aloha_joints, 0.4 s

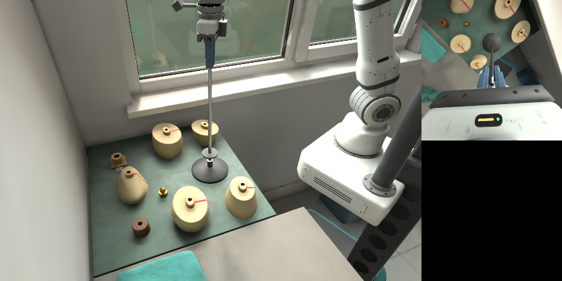R joints -49 16 82 0 82 12, 399 393 424, 0 0 -100, 61 -79 0, 12. Torso joints 497. Base. Camera -158 886 721, 59 -53 -61, -66 -75 0
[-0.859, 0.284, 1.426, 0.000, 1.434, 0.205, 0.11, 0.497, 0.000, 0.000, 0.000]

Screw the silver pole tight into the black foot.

[-0.858, 0.282, 1.430, -0.001, 1.424, 1.108, 0.00, 0.497, 0.000, 0.000, 0.000]
